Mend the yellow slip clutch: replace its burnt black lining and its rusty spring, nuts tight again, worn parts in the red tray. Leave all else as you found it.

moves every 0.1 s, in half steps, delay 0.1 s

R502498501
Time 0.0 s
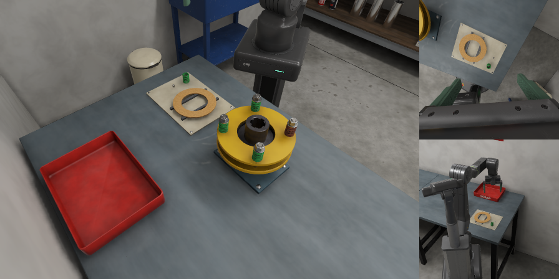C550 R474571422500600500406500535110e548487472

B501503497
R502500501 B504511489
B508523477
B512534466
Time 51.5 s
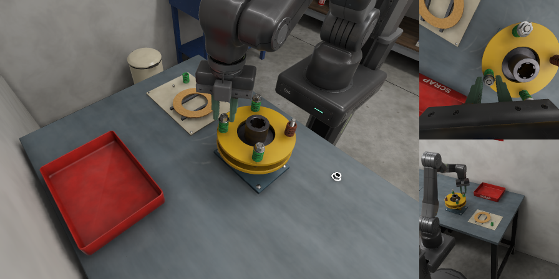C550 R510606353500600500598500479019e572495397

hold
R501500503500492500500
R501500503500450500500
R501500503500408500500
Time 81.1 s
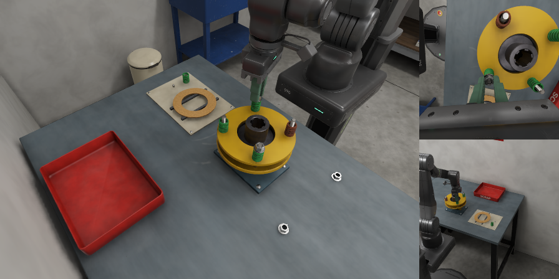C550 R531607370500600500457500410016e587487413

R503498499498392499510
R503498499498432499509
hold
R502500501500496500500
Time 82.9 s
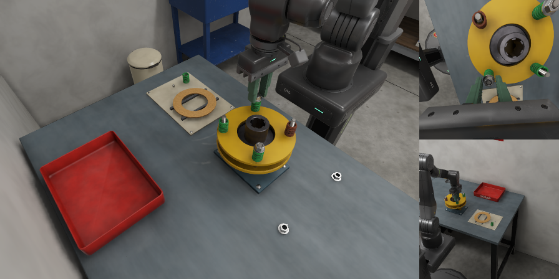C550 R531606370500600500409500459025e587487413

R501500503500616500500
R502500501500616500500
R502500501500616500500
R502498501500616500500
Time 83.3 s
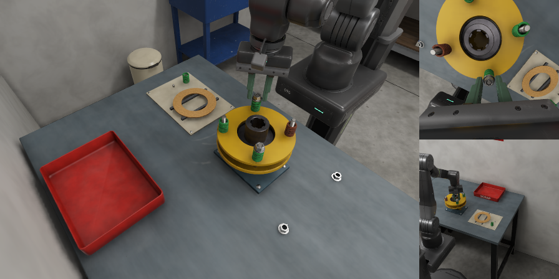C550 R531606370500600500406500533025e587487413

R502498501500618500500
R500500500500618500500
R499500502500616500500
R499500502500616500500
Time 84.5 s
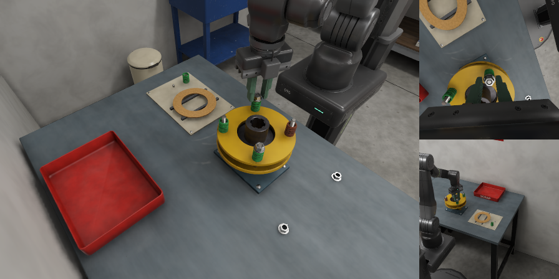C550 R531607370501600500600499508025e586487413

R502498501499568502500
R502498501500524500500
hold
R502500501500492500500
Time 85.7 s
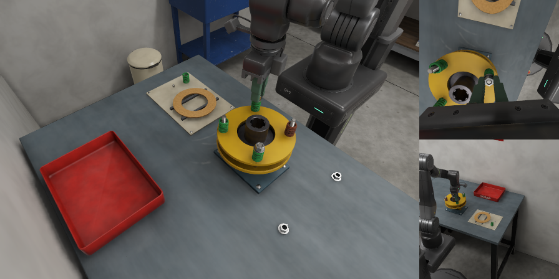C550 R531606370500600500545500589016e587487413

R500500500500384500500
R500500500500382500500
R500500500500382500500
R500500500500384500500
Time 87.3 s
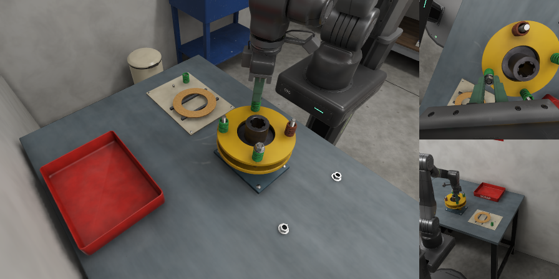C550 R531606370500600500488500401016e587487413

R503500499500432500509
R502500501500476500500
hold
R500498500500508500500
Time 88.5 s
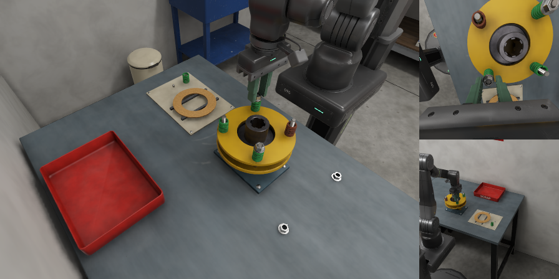C550 R531606370500600500409500459025e587487413

R502500501500616500500
R501500503500618500500
R501498503500618500500
R500498500500616500500
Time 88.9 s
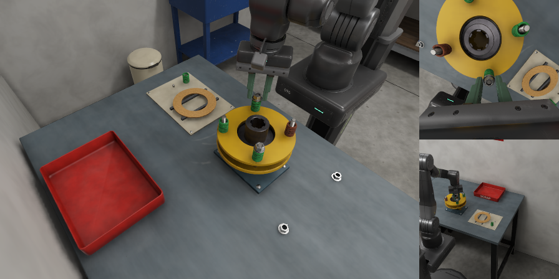C550 R531606370500600500410500543025e587487413

R500500500500616500500
R502500501500616500500
R502500501500616500500
R502498501500618500500
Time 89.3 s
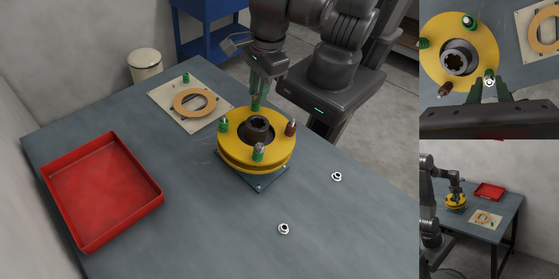C550 R531606370500600500464500593025e587487413

R499500502500618500500
R499500502500616500500
R502500501500616500500
R502498501500618500500
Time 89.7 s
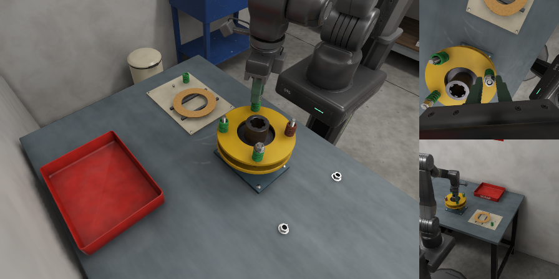C550 R531606370500600500558499581025e587487413

R502498501500618500500
R502500501500616500500
R502500501500616500500
R499500502502608501483
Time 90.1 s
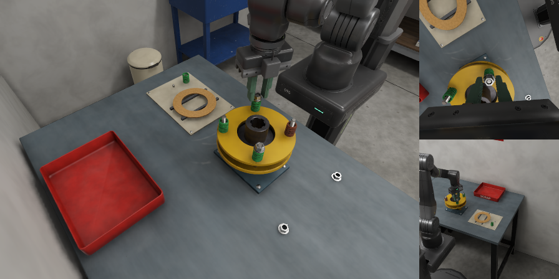C550 R531606370501600500600499508025e587487413

R499498502501568503500
R502498501499526502500
hold
R500500500
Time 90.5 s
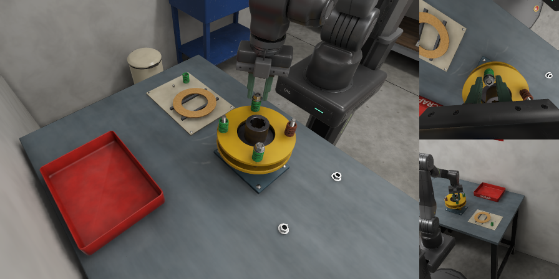C550 R531606370500600500597500477019e587487413

hold
hold
hold
R500500500500450500500
R500500500500402500500
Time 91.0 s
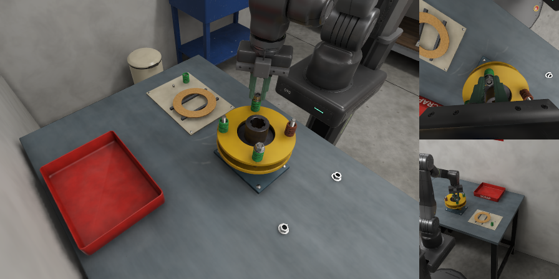C550 R531606370500600500600500491016e587487413

R500500500500384500500
R500500500500384500500
R500500500500384500500
R500500500500384500500
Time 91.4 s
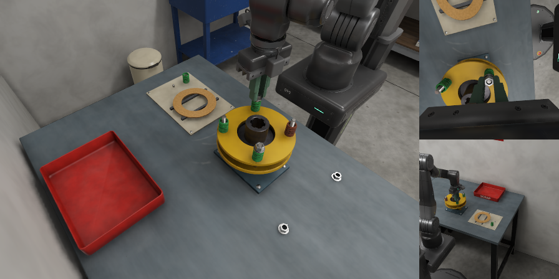C550 R531606370500600500579500562016e587487413

R500500500500384500500
R500500500500382500500
R500500500500382500500
R500500500500384500500
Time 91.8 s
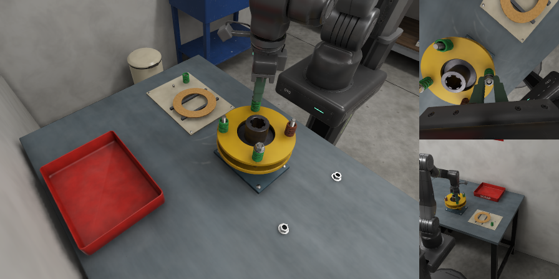C550 R531606370500600500503500600016e587487413

R500500500500384500500
R500500500500382500500
R500500500500382500500
R500500500500384500500
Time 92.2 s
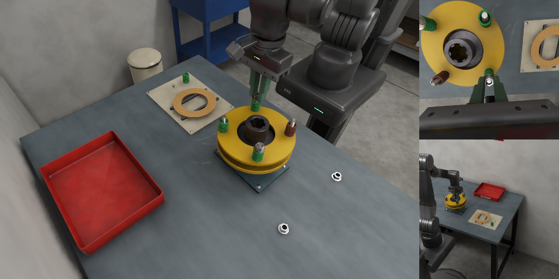C550 R531606370500600500419500558016e587487413

R500500500500384500500
R501500498500384500500
R501500498500382500500
R501500498500382500500
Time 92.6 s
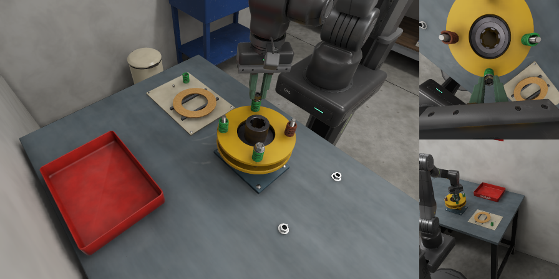C550 R531606370500600500401500486016e587487413

R501500498500384500500
R501500498500384500500
R501500498500382500500
R501500498500382500500
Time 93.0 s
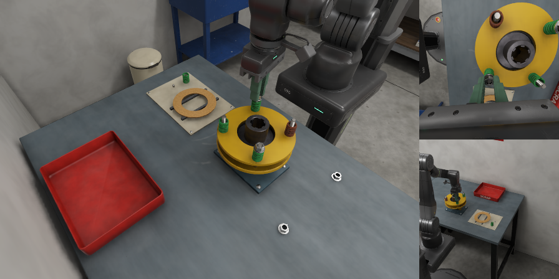C550 R531606370500600500457500410016e587487413

R501500498498384499500
R501500498498392499510
R502500501500432500509
R502500501500474500500
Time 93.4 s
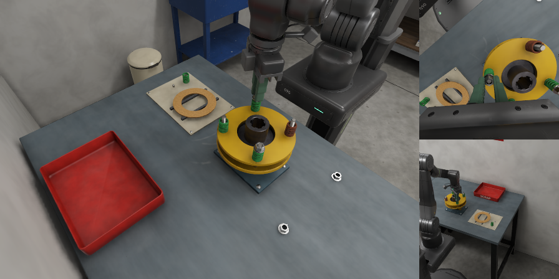C550 R531606370500600500527500404016e587487413

hold
hold
R500500500
R500500500500508500500
R502500501500548500500
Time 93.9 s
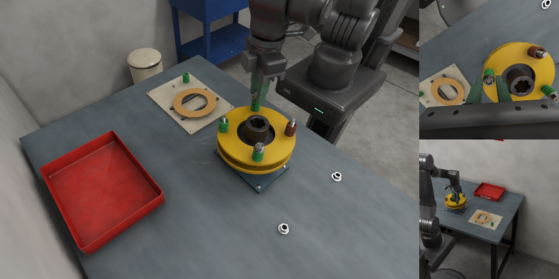C550 R531606370500600500529500404025e587487413

R502498501500592500500
R502498501500614500500
R499500502500616500500
R499500502500616500500
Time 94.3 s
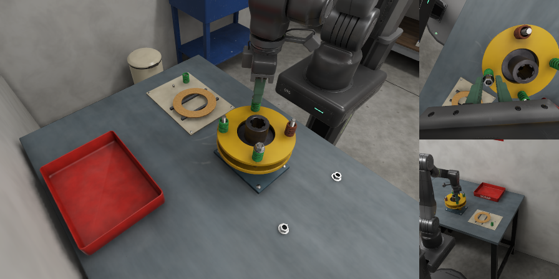C550 R531606370500600500473500404025e587487413

R500500500500618500500
R502498501500618500500
R502498501502616501500
R502500501502616501500
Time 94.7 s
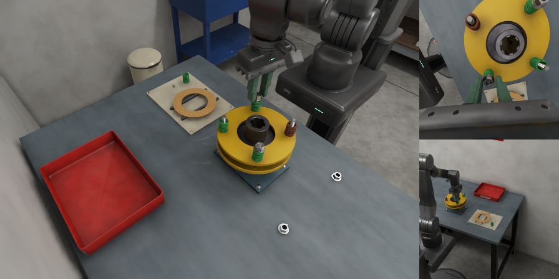C550 R531606370500600500409500459025e587487413

R500500500500616500500
R499500502500616500500
R501498503500618500500
R502500501500618500500
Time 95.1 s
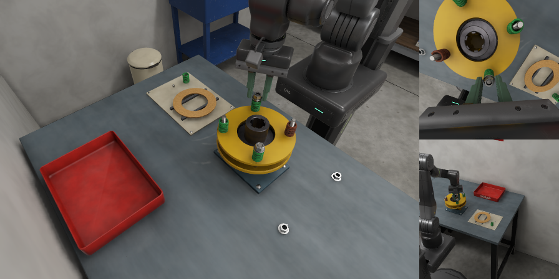C550 R531606370500600500410500543025e587487413

R502500501500616500500
R500500500500616500500
R500498500500616500500
R501498503500618500500
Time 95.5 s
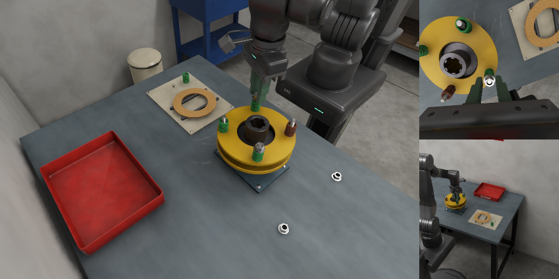C550 R531606370500600500475500597025e587487413

R501500503500618500500
R502500501500616500500
R502500501500616500500
R502498501500616500500
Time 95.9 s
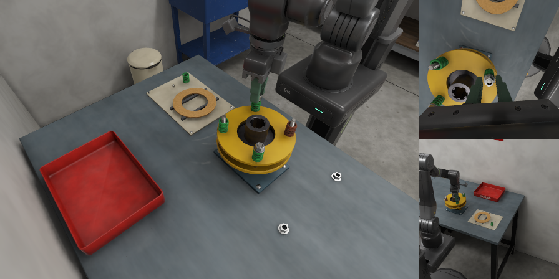C550 R531606370501600500567499575025e587487413

R500498500500618500500
R500500500502618501500
R501500503502608501483
R501500503499568502500
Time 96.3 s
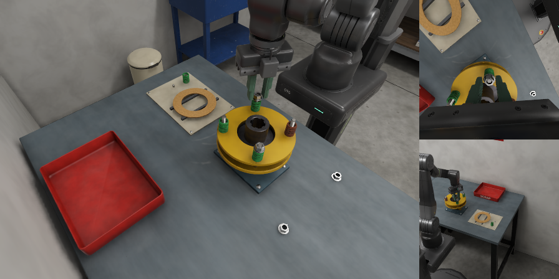C550 R531606370501600501600499497025e587487413

hold
R500498500500504500500
R500498500500492500500
R500498500500452500500
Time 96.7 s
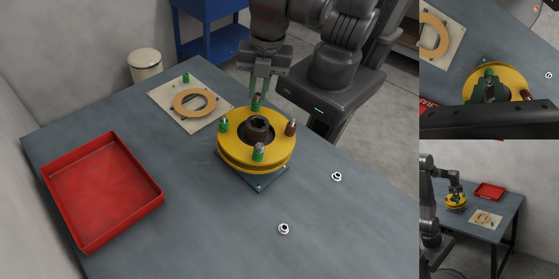C550 R531606370500600500597500478016e587487413

R500498500500410500500
R500498500500390500500
R500498500500386500500
R500498500500386500500
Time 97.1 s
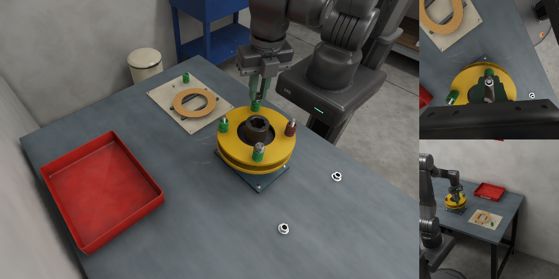C550 R531606370500600500595500532016e587487413

R500498500500386500500
R500498500500386500500
R500498500500386500500
R500498500500386500500
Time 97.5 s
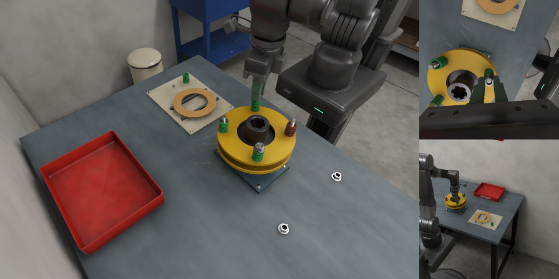C550 R531606370500600500529500596016e587487413

R500498500500386500500
R500498500500386500500
R500498500500386500500
R500498500500384500500
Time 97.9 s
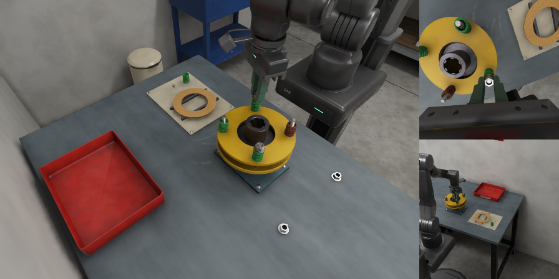C550 R531606370500600500456500590016e587487413

R500498500500384500500
R500498500500386500500
R500498500500386500500
R500498500500386500500
